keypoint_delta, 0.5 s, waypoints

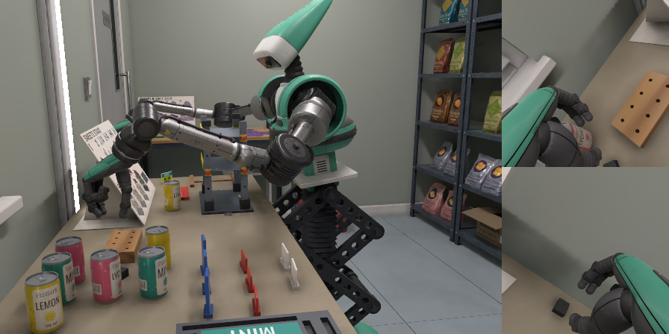R -532 283 1689, -9 99 -14, -97 -12 -20, 35, tips 15 22 125, 23 72 126, 6 72 125, -10 40 66, -21 39 59. L -301 276 902, 0 100 1, 96 1 -29, 38, tips 15 -20 124, 24 -73 125, 7 -73 125, -10 -40 66, -22 -39 60. Base. Camera 1229, 0 20 98, 100 2 0

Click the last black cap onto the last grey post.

R500500500496499500505500501t500500500i500500500m501500500r500500500l499500499 L514529465502500495495500503t499500500i500501500m500501500r500500500l500500500 B500500500
